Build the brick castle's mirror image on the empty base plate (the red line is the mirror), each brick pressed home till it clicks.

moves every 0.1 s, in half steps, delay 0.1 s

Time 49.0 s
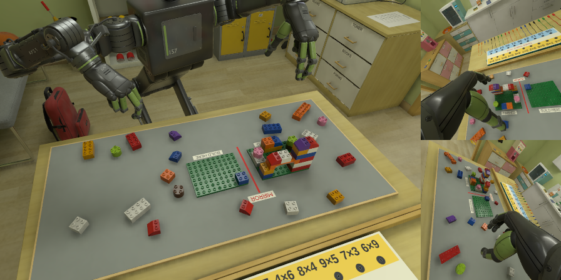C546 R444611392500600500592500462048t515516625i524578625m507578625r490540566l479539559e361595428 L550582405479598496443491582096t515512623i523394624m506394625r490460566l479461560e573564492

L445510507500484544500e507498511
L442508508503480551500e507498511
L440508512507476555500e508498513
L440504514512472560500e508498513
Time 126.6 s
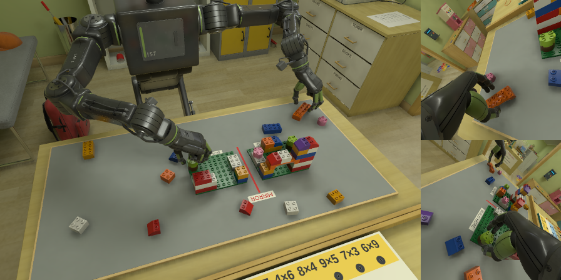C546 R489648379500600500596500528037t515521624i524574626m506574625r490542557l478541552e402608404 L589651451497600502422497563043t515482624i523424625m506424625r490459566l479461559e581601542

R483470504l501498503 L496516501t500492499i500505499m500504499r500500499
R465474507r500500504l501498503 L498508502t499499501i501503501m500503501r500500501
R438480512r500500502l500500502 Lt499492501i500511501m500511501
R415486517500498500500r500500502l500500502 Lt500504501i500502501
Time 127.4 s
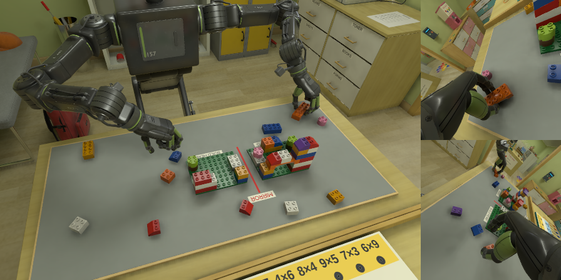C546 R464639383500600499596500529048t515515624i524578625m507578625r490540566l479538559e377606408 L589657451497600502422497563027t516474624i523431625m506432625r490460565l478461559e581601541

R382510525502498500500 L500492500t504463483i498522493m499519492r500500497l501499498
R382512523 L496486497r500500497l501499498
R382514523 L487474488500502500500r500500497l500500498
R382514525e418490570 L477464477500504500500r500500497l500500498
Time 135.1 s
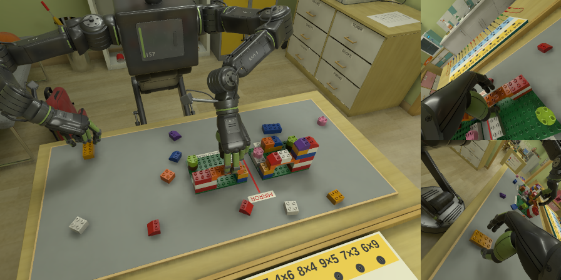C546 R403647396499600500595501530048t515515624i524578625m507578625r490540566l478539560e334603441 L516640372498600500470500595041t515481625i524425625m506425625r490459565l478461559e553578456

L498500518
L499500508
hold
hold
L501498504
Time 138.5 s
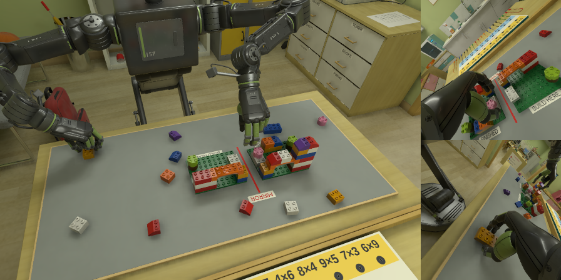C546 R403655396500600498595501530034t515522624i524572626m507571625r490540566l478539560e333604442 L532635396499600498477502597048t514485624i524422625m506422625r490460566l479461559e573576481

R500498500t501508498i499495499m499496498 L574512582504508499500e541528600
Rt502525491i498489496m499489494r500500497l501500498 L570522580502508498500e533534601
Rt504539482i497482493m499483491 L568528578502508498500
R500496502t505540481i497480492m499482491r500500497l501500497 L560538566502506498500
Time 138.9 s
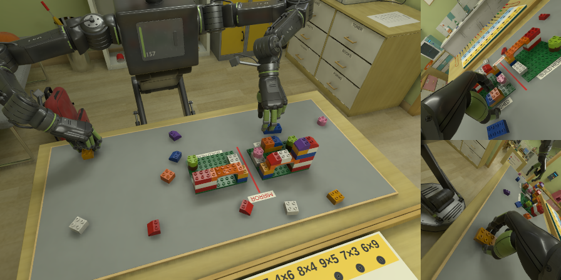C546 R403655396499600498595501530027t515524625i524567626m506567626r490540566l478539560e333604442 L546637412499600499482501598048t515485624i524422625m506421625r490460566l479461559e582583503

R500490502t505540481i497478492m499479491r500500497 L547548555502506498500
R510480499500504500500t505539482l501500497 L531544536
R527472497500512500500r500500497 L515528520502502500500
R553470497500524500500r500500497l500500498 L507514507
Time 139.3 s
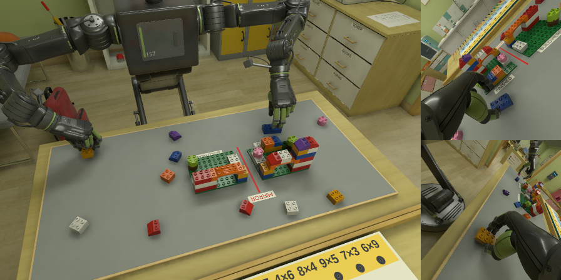C546 R403654396499600499595501530025t515527624i523567625m506567625r490540562l479539556e333604442 L557647426500600500488500599048t515485624i524422625m506421625r490460566l479461559e585591519

R577470494500536500500t504540482l500500498 L502504502
R600468493500544500500r499501497l500500498
R612468491500550500500
R618470492500554500500
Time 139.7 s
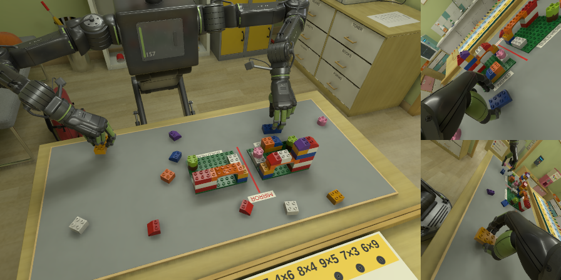C546 R419646395499600499600501504025t515527624i523567625m506567625r490540558l479539553e338605436 L558649427500600501488499599048t515485624i524422625m506421625r490460566l479461559e585592520

R620472492498554500500r500501499l500501499e566500430
R618474492498554500500e580494426
R618476492498556500500
R618480492498556500500r500501499l500501499
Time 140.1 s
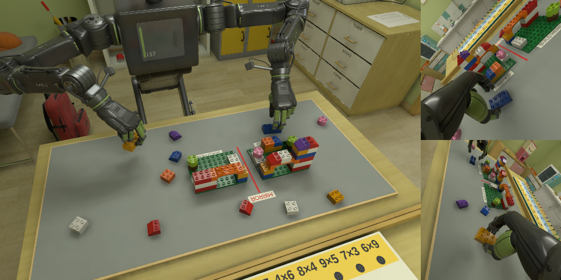C546 R446640393499600499594501465025t515527624i523567625m506567625r490541557l479540552e353606421 L558649427500600501488499599048t515485624i524422625m506421625r490460566l479461559e585591520

R618484492500554500500 L500498502
R618488492500554500500
R616490491498556500500
R612498493498554500500
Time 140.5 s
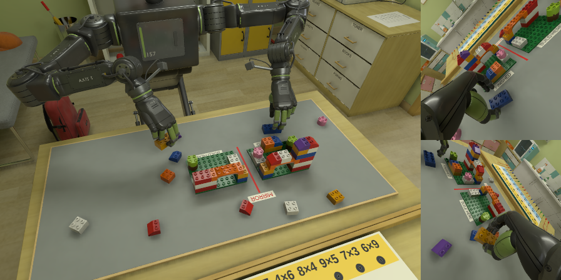C546 R473637391499600500572501430025t515527624i523567625m506567625r490542556l478541551e381604406 L558650427500600501488499599048t515485624i524422625m506421625r490460566l479461559e585591520

R608504492498552500500e644488493
R594512492498544500500e623492504
R573520494498536500500e599498511
R545532498500524500500
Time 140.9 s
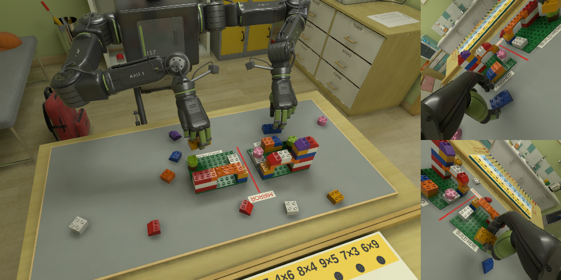C546 R497637389499600500541500409025t515527624i523567625m506567625r490542556l478541551e411602404 L558649427500600501488499599048t515485624i524422625m506421625r490460566l479461559e585590520

R522536499498514500500
R508542499
R500542500
R498530502
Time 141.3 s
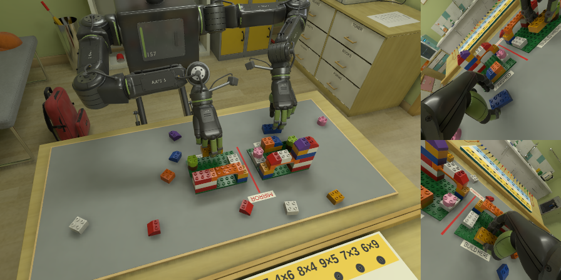C546 R504646388499600500529500404025t515527624i523567625m506567625r490542556l478541551e421606406 L558649427500600501488499599048t515485624i524422625m506421625r490460566l479461559e585591520

R498518502
hold
R496500501
hold
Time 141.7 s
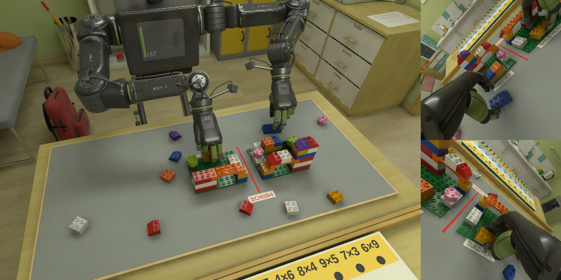C546 R504651388499600500529500404025t515527624i523567625m506567625r490542556l478541551e421608406 L558649427500600501488499599048t515485624i524422625m506421625r490460566l479461559e585592520

hold
hold
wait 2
R496496499 L494496499
hold
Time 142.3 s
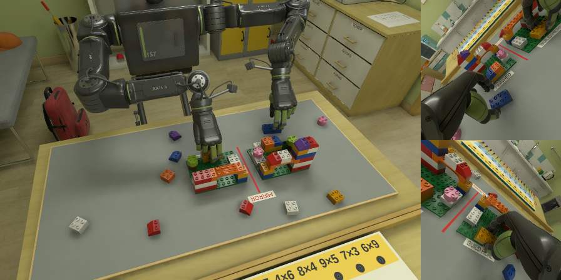C546 R504651388499600500529500404025t515527624i523567625m506567625r490542556l478541551e420608406 L558649427500600501488499599048t515485624i524422625m506421625r490460566l479461559e585592520

hold
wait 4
R498500502
R497502504502498498500
R497502504
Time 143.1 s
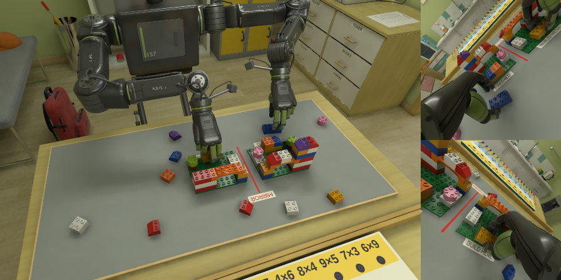C546 R504651388499600500530500404025t515527624i523567625m506567625r490542556l478541551e420608406 L558649427500600501488499599048t515485624i524422625m506421625r490460566l479461559e585591520

R496502501500498498500
R498504502
R498506502
R498504500
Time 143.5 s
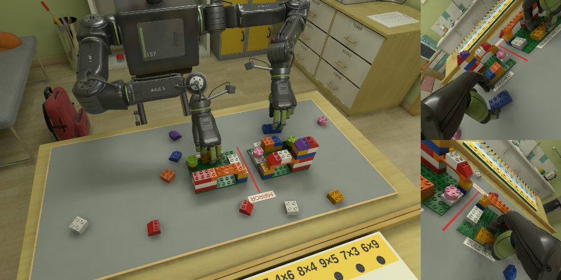C546 R504652388500600500531500405025t515527624i523567625m506567625r490542556l478541551e419609406 L558649427500600501488499599048t515485624i524422625m506421625r490460566l479461559e585591520

R498500498
R500500498
R504500503t504540482i498479493r499501500l500501500
R501500506
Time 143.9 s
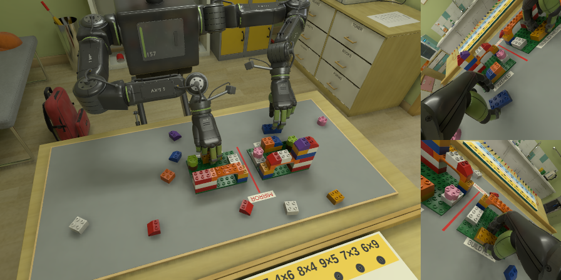C546 R504653388500600500531500405025t515526624i523567625m506566625r490542556l478541551e419610406 L558649427500600501488499599048t515485624i524422625m506421625r490460566l479461559e585591520

R495500507
R493502507
R492502501
R492504499
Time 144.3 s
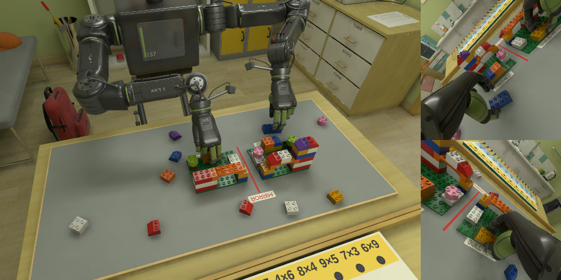C546 R504653388500600500531500405025t515527624i524567626m507567625r489543556l478542551e419610406 L558649427500600501488499599048t515485624i524422625m506421625r490460566l479461559e585591520

R496508501
R497512504
R497516504
R496520503
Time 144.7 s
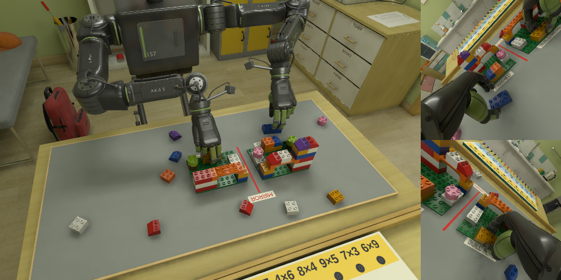C546 R504653388501600500531500405025t515527624i524567625m507567625r489543556l478542551e419610406 L558649427500600501488499599048t515485624i524422625m506421625r490460566l479461559e585591519

R495524505
R495528505t505540482i496478492
R493532505
R493532507
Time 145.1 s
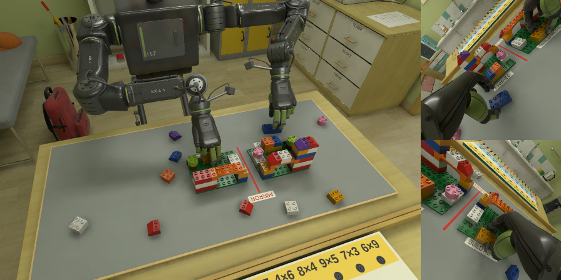C546 R504654388501600499531499405025t515527624i523567625m507567625r489543556l478542551e419611406 L558649427500600501488499599048t515485624i524422625m506421625r490460566l479461559e585591519

R498498500502500500500
hold
hold
hold
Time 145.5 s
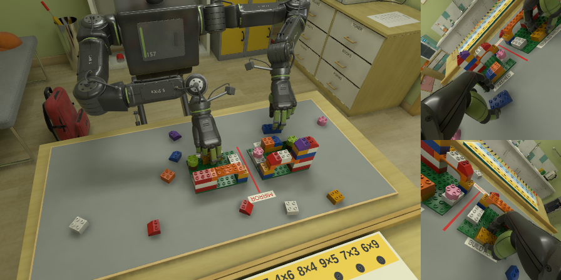C546 R504654388501600500531500405025t515527624i522567625m506566625r489543556l478542551e419611406 L558649427500600501488499599048t515485624i524422625m506421625r490460566l479461559e585591519

hold
hold
R496500503500500502500t502523493i499487497m499488496 L498506502
Rt500502500i500499500m500499500 L496514503502500500500t501499500
R496498501t500498500i500502500m500502500 L496520503t501493500i500503500m500503500
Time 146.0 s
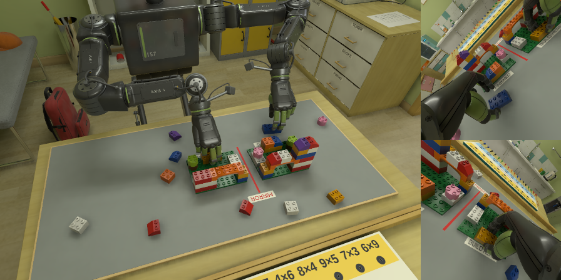C546 R504653388501600500531500405026t515526624i523568626m506567626r489543556l478542551e419611406 L558651427500600501488499599048t515485624i524422625m506421625r490460566l479461559e585591519

R496494501t500500499i500500499m500500499 L496524501502500502500t500496500m500504500
R498478502t500499500i499501500m500501500 L498522502t501489499i500505500m500505499r500500499l500500499
R496460499t500497500i499503500m500503500 L497518504t500499500m500503500r499500500l501500500
R485448494500498500500t500488500i500512500m500512500r500500503l500500502 L498510502t500492499i500504500m500504499r500500499l500500499
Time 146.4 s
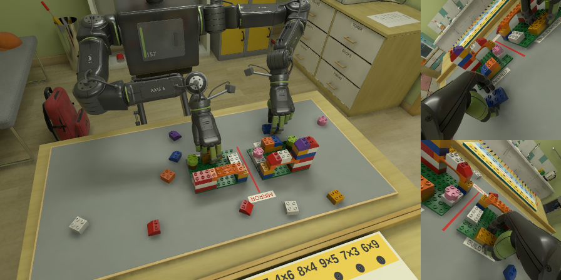C546 R504652388500600500531500405030t515524624i523569625m506569625r489543556l478542551e419610406 L557655427498600502488497599038t515479624i524426625m506425625r490460566l479461559e585592519

R470444484502492500500t500490500i501509500m500510500r500499504l501498505 L498506502t499500501i500503501m500503501r500500501l500500501
R448446467500486500500t500494500i501505500m500505500r501498507l501496505 Lt500492501i500511501m500510501
R426454452500480500500r500499504l501498505e415478489 Lt500493501i500506500m500510501
R409466439500474500500t500501501r500501503l500500503e402480493 Lt501494498i499504498m500502498r500500499l501500500
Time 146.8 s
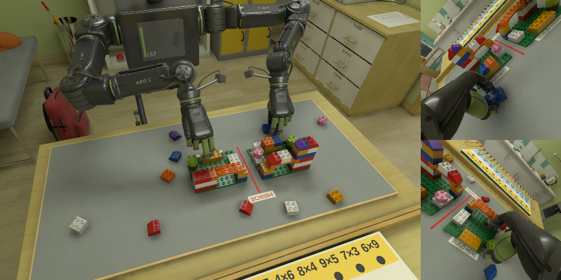C546 R495639383500600500538500408050t515514624i523579626m506579626r490541562l478539556e412605404 L558657427498600502488498599028t515474625i524432627m506431626r490460566l478461560e585593518

R400476436500472500500t500501501r500500502l500500503 Lt502477492i498509496m499507495r500500497l501500498
R398488436502470500500t500501500r500500502 Lt504463483i498517494m499514492l501500497
R398498434502470500500l501500501 L498496502t504463483i498519494m499517493r500500497
R396506434500472500500r500499501 L498492500t505463483i498522493m500519493r500500497l501500497
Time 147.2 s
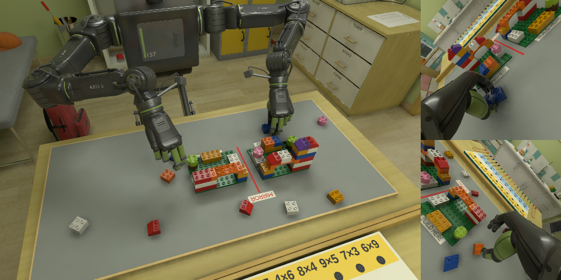C546 R473635368500600501557501418048t515515625i523579626m506578626r490541565l478539559e389603404 L557657428498600502488498599025t515472624i524431625m506431624r490460564l479461557e585593519

R396512434500472500500r500499501 L498486500i497522493m500520492r500500497
R396516434500470500500e439506522 L500476502r500500497l500500498
R398520434500470500500 L498464500r500500497l500500498
R398522436500470500500 L487454490
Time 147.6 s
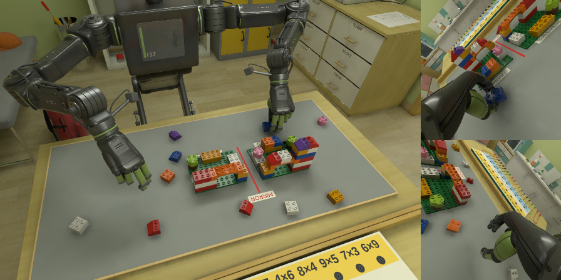C546 R453638355500600501572501431048t515515624i523579626m506578626r490541565l479539559e373605409 L557655427498600502488498599025t515472624i524432625m508431625r490460561l479461555e585593519

R398524436500470500500 L475448478500498500500m498519492r500499497l500499498
R402522436498472500500 L457444458500496500500
R407522441498472500500 L441444440498496500500e485454413
R422518451500476502500 L429454428498494500500r499499499l500499499e477446400
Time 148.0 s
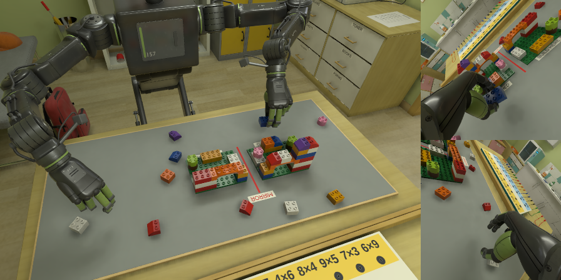C546 R429644339500600501586500450048t515515624i523579626m506578626r490540566l479539559e368608411 L551643420498600502486498599025t515472624i524432625m507431625r490459557l479460552e584588512

R441512462500482502500 L422462421498494500500
R463506477498490502500 L420470419498494500500
R479502489498494502500 L420476421498494500500r500498499l500499499
L420484421498494500500e439478395
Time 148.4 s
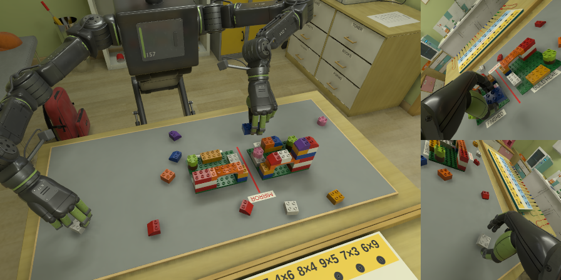C546 R417647331499600500592501460048t515515624i523579626m506578626r490540566l479539559e374607409 L535635402500600502481498598025t515472624i523432625m507431625r490459557l478459552e577578489

R500498502 L420490421498494502500e432482402
L422496419498494502500e426492405
L422500421498494500500e421496413
L425506423498494500500
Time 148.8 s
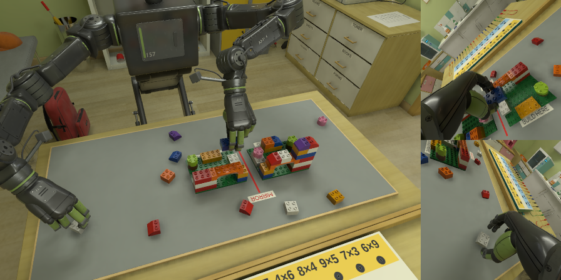C546 R417647331499600500592501461048t515515624i523579626m506578626r490540566l479539559e375607409 L518634383500600501476499597025t515472624i523432625m507431625r490457556l478458551e563574467

L431510428498494500500
L441514442498496500500
L455514456498496500500
R501496504 L475512473
